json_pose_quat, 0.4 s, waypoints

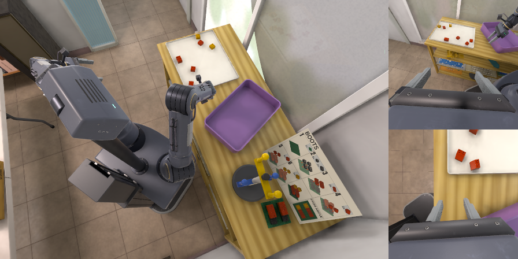R 474 -35 117, 17 30 -94, 86 -51 -1, 50. L 218 424 317, 71 -34 -62, -43 -91 0, 110. Base. Camera -43 -319 1156, 31 18 -94, 55 -83 2
{"right": {"position": [0.474, -0.035, 0.117], "rotation": [0.091, -0.854, -0.489, -0.152], "gripper": 0.050}, "left": {"position": [0.218, 0.424, 0.317], "rotation": [0.096, 0.878, -0.195, 0.427], "gripper": 0.110}, "base": [0.000, 0.000, 0.000]}

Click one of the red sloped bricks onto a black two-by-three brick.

{"right": {"position": [0.568, 0.071, 0.069], "rotation": [0.028, -0.948, -0.305, -0.085]}, "left": {"position": [0.218, 0.425, 0.316], "rotation": [0.097, 0.877, -0.196, 0.428]}}
